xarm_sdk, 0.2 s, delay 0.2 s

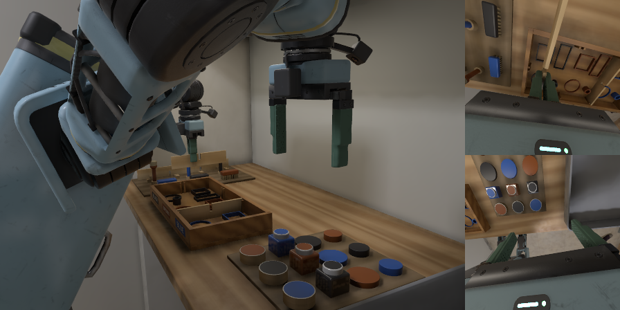R 313 -389 262, 0 0 -100, 0 -100 0, 110. L 433 255 135, 1 1 -100, -12 -99 -1, 5. Base. Camera -34 -759 358, 51 84 -19, 85 -52 -4
right.set_servo_cartesian([312.6, -388.6, 261.9, 179.9, 0.0, -0.1])
right.set_gripper_position(850)
left.set_servo_cartesian([433.0, 254.6, 134.7, -179.6, -0.3, -6.9])
left.set_gripper_position(39)
base.move(0.0, 0.0, 0.0)

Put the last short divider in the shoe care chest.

right.set_servo_cartesian([312.7, -388.6, 261.5, 180.0, 0.0, -0.1])
left.set_servo_cartesian([382.5, 186.3, 115.3, -179.9, -0.1, -6.9])
left.set_gripper_position(2)
base.move(-0.2, 0.1, 0.0)
